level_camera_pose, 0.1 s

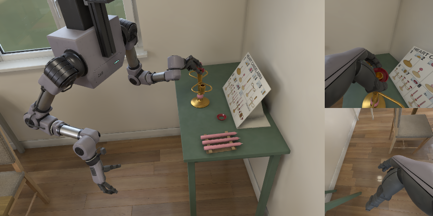R -315 963 710, 58 75 31, -18 48 -86, 96, tips 15 -12 123, 26 105 124, 5 106 125, -16 106 122, -40 102 103. L 149 778 1326, 68 73 4, -6 11 -99, 49, tips 15 -14 125, 23 -74 125, 5 -82 126, -12 -42 57, -28 -39 52. Base. Camera 1033, -6 62 78, 99 10 0
R421741427558575531482548414096t500500500i500500500m500500500r500500500l500500500 L537695581568573504494511401049t500500500i500500500m500500500r500500500l500500500 B500500500

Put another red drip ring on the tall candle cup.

L537695581568573504494511401048t500501500m500499500l500501501
